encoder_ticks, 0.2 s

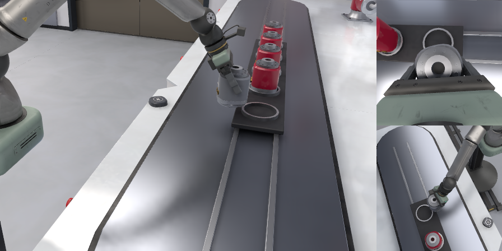R joints 60 41 3 83 -32 29 -131, 367 -629 984, 6 -54 -84, -99 -12 0, 97. Torso joints 533. Base. Camera -829 -706 1451, 87 16 -47, 21 -98 6
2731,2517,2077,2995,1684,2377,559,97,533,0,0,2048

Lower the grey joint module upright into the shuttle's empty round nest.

2731,2511,2078,2998,1685,2379,559,87,533,0,0,2048
